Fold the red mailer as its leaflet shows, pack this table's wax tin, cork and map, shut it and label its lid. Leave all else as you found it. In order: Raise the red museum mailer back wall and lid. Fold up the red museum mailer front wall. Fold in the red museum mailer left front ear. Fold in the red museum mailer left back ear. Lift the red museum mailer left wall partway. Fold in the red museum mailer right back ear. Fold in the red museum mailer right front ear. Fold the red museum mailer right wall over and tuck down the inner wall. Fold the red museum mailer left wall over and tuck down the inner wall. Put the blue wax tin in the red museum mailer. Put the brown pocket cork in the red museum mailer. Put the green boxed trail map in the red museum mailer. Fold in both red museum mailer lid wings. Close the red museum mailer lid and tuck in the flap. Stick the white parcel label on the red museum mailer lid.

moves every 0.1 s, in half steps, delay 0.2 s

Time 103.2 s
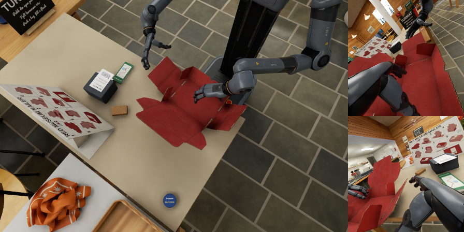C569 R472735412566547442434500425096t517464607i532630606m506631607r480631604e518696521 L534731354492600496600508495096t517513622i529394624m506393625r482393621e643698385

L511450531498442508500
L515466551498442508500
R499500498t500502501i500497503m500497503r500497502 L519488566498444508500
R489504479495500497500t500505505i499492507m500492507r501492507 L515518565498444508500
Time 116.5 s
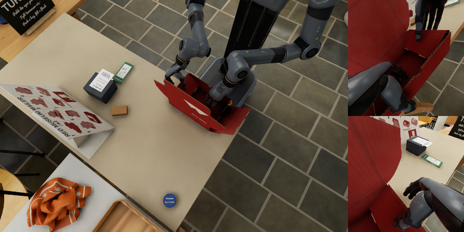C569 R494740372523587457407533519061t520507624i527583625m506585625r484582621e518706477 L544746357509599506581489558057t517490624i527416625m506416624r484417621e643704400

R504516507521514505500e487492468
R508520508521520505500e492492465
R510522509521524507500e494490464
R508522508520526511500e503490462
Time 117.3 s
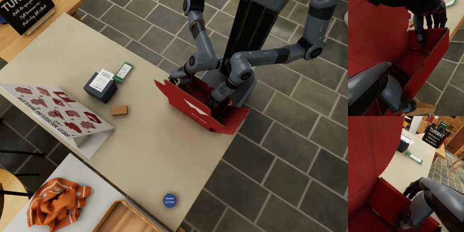C569 R497747376498598481418510556059t517507624i527582625m506584625r484580621e518702462 L545746357509599505582490557056t517490624i527417625m506416624r484417621e644704400

R503512505507514512500t500503500i500499500
R499504504t500505500i500497500m500497500r500497500
R495502505m500496500r500496500
Rt500504499i500497499
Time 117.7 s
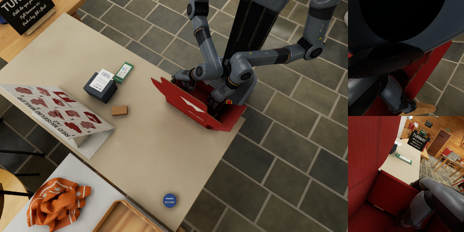C569 R498750376489598486423501563054t517511624i527580625m506581625r485579621e521701457 L545746357509599506582490557056t517490624i527417625m506416624r484417621e644704400

R495502503502500500500t500505499i500496499m500496499r500496500
Rt500505499i500496499m500496499r500495500
Rt500506500i500496500m500496500r500499500
Rt500508499i500496500m500496500r500499500 L500500500
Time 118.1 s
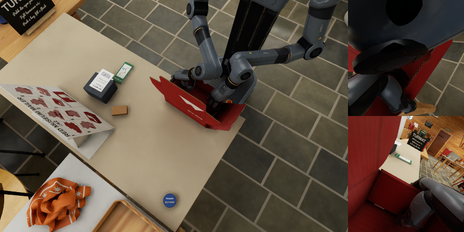C569 R497750377489599487423500563045t517514624i526575624m506576624r485575621e521701457 L545746357509599506582490557056t517490624i527417625m506416624r484417621e644704400

Rt500509499i500496500m500496500r500498500
Rt501510499i500494500m500495500
Ri500494499r500497499
Rt501508499i500494499m500495499r500497499
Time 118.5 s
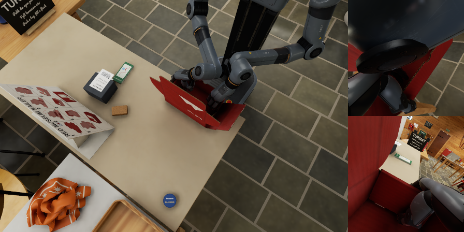C569 R497750377489599487423500563037t517519623i526572624m506573624r485574621e520701457 L545746357509599505582490557056t517490624i527417625m506416624r484417621e644704400

Rt500507499i500494499m500494499r500499500
R500500498t500507499i500494499
hold
R500500500t500507499i500495500m500497500r500499500
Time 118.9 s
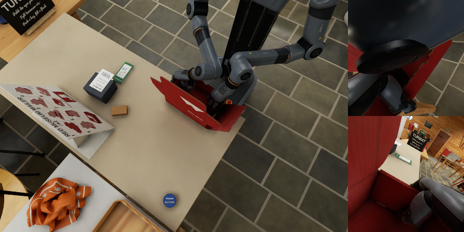C569 R497750377489599487423500563026t517524623i525566624m506567624r485572621e521701457 L545746357509599506582490557056t517490624i527417625m506416624r484417621e644704400

Rm500497500
Rt500508499i500495500m500496500
Rt501516496i499491497m500494498r500498500
R498500501t501517496i499490497m500494498r500497500
R497500503t502520495i499488497m500492498
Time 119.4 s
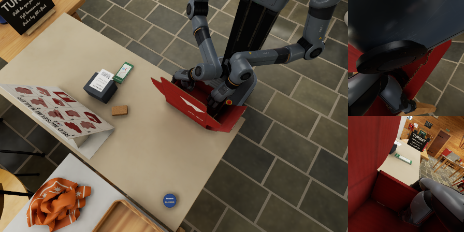C569 R497750377489598487423500563023t517526623i525565624m506566624r485571621e521701457 L545746357509599505582490557056t517490624i527417625m506416624r484417621e644704400

R497500503i499488497m500492498r500497499
R497500503t502521494i499487496m500491497r500497499
Rt502522493i499486496m500490497
Rt502522493i499486496
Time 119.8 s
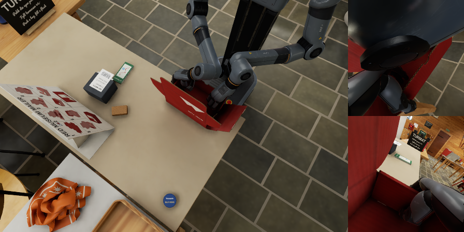C569 R496750378489598487423500563018t517529623i525563624m506564624r486567620e520701457 L545746357509599506582490557056t517490624i527417625m506416624r484417621e644704400

Rt503522492i499486495m500491497r500499500
Rt503522492i499486495m500491497r500499500
Rt503520492i499487495m500492497
R500504500t503519493i499488496m500493498r500498500
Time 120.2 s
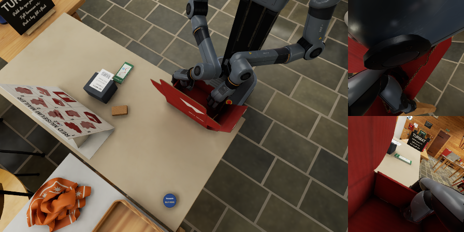C569 R496750378489598487423500563004t517536621i524557623m506558623r486566620e520701457 L545746357509599506582490557056t517490624i527417625m506416624r484417621e644704400

R500508500t503521492i499487495m500492497
R500510500i499486495r500498500
R502514500t503522491m500491497
R500516500
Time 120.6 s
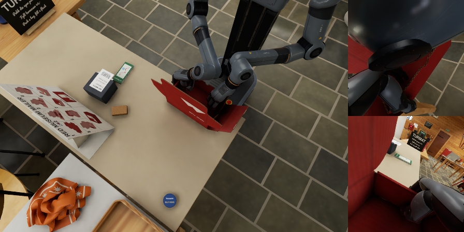C569 R496750378489598486423500563004t516536622i524556623m506557623r486564620e520701457 L545746357509599505582490557056t517490624i527417625m506416624r484417621e644704400

Ri499485494r500498500
hold
hold
R502510500t502515495i499491497m500494498
R502506500t500504499i500498499m500499499r500501500
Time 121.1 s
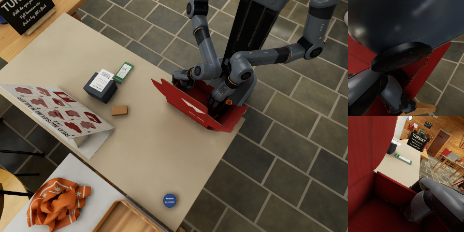C569 R496751378488598486423500563003t516536622i524555623m506557623r486562620e520701457 L545746357509599505582490557056t517490624i527417625m506416624r484417621e644704400

R500502500t500499500i500501500m500501500r500502500
R500492498t500499500i500501500m500501500r500503500
R497466497t500498500i500502500m500502500r500503500
R494438492498500500500t500498500i500502500m500502500r500503500e501498494
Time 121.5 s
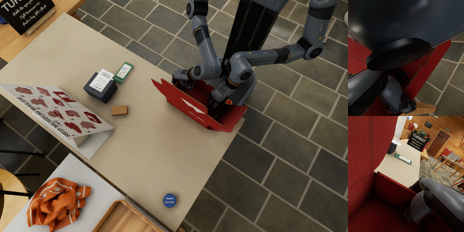C569 R496749377489599487423500563008t516533622i524557624m506559624r486564620e520701457 L545746357509599506582490557056t517490624i527417625m506416624r484417621e644704400

R491426494494498490500t500493500i501509500m500509500r499507501e521504499
R488430497490496481500t501490501i501510501m500510501r499508501e534508502
R475446510487494476500t501493501i501509501r500505501e519508515
R466464521487494476500r500501500
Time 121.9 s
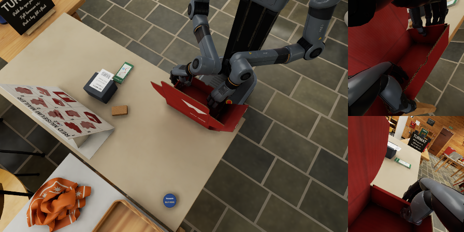C569 R494736376496598482422508562021t516527623i525565624m506566624r485570621e524702457 L545746357509599506582490557056t517490624i527417625m506416624r484417621e644704400

R475488517491498486500i500502500r500498500
R490510508i500501500
R500520500t500499500i500501500r500499500
R502520499
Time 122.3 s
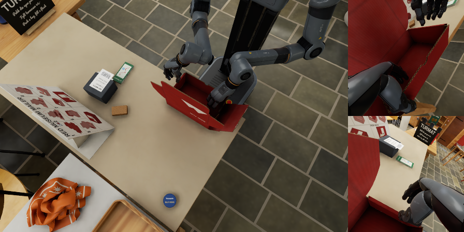C569 R490733379508597476422521559029t517524623i526569625m506570625r485570621e524703461 L545746357509599505582490557056t517490624i527417625m506416624r484417621e644704400

R502520500
R500526502
R500534500t500500501
R500538500
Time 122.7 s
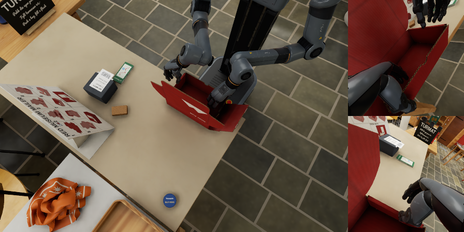C569 R490734379508596475422522559031t517522623i526570625m506570625r485570621e524703462 L545746357509599505582490557056t517490624i527417625m506416624r484417621e644704400

R500538500
Rt499502501
hold
hold
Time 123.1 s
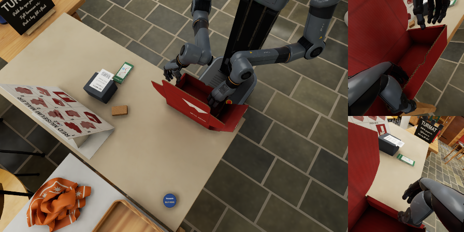C569 R490735379508596473422523558032t518522623i526570625m506570625r485570621e525704462 L545746358509600505582490557056t517490624i527417625m506416624r484417621e644704400

Rt498503501
Rt498504501
hold
hold
hold
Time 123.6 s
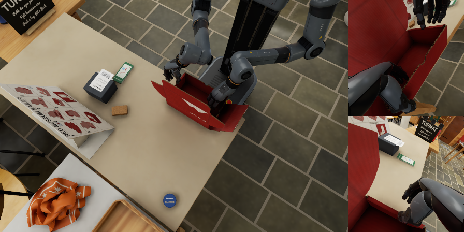C569 R490734379508596473422524558031t517522624i526570625m506570625r485570621e525704462 L545746357508600505582490557056t517490624i527417625m506416624r484417621e644704400

R502512499t498501500i500503500m500504500r500503500 L499468494t500504500i500497500m500497500r500497500
R505488497510494502500t498494500i501509500m500509500r499509500 L502434492i500496500r500496500
R506468501508464508500t497486500i501514500m500514500r499512500 L502422484m500497500
R510450511507430514500t499478500i502516500m500516500r499517500e452502546 L502424476500502500500
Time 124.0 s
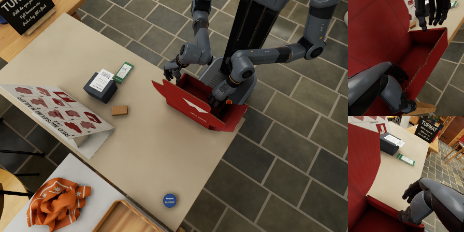C569 R490733379509596475421522558034t517523624i526573625m506573625r485573621e525704461 L545739357508599505582490557061t517492624i527415625m506414624r484414621e644704399

R514446518506414516500t501483500i501513500m500514500r499514500e438500561 L502430459500516502500
R519452517507410514500t502491499e440494562 L503440443497530505500
R527468509507410514500e445490559 L515450430496540509500
R537480501507410514500e448486555 L530458427497542512500
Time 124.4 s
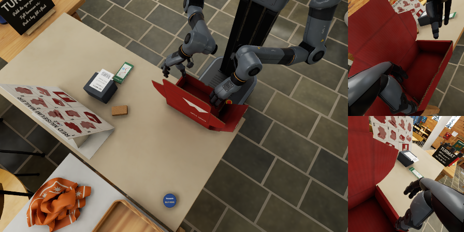C569 R493723382510599486401510504072t516502624i528590625m506591625r483591621e513704473 L546724348507600503588492547064t517493624i527413625m506413624r484413621e643701390

R540492497505410512500e449480551 L549466432498542516500
R536500496505410512500e448474547 L564476441499540520500
R529506492505410512500e446470538 L570484447501534529500
R524508487503410511500e444464530 L570490449504530534500
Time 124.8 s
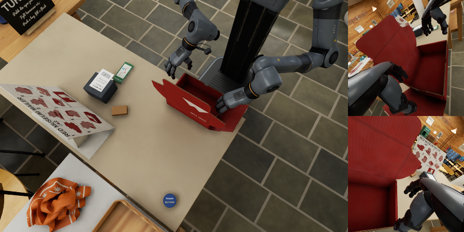C569 R502721382504600498425501434073t517502623i528591625m506592625r483592621e502699484 L557716332494600501599506514064t517493624i527413625m506413624r484413621e652693382

R517510481501410504500e442458525 L570502449504528536500
R512512476500410500500e441454513 L572510449503528538500
R507512469499410498500 L571520451505530538500
R507510463499410498500 L568528457506530536500
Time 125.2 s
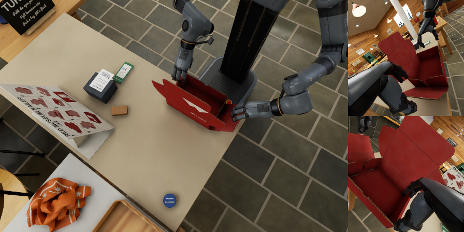C569 R505723379500600501475500403073t517502623i528591625m506592625r483592621e489691489 L570716323471595506596529496064t517493624i527413625m506413624r484413621e660691385

R507512454499410498500 L556542462506530536500
R506518450500410498500 L542558471504528536500
R504528448500408498500 L509572488504528536500
R502536449499412496500e497472401 L476580507505526532500
